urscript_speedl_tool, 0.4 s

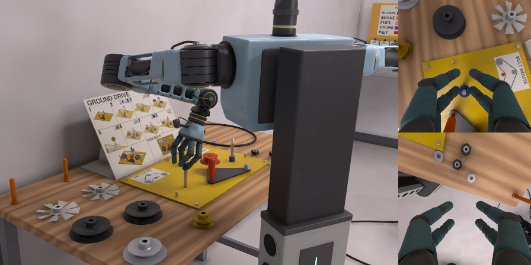R 449 442 1567, 0 100 0, 29 0 96, 39, tips 19 -28 131, 19 28 131, -19 28 131, -19 -28 131. L -45 505 1277, -32 91 -28, -66 0 75, 14, tips 19 15 131, 19 -15 131, -19 -16 131, -19 16 131. Base. Camera 608, 1 30 95, 100 -2 0

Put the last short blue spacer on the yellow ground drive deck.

speedl(in_tool([0.000, 0.000, 0.000, 0.00, 0.00, 0.00]), a=5) # right
rq_move(165) # right
set_thumb([0.000, 0.000, 0.000]) # right
set_index([0.000, 0.000, 0.000]) # right
set_middle([0.000, 0.000, 0.000]) # right
set_ring([0.000, 0.000, 0.000]) # right
speedl(in_tool([-0.052, 0.000, 0.111, 0.00, 0.00, 0.00]), a=5) # left
rq_move(222) # left
set_thumb([0.000, 0.000, 0.000]) # left
set_index([0.000, 0.000, 0.000]) # left
set_middle([0.000, 0.000, 0.000]) # left
set_ring([0.000, 0.000, 0.000]) # left
set_base([0.000, 0.000, 0.000])
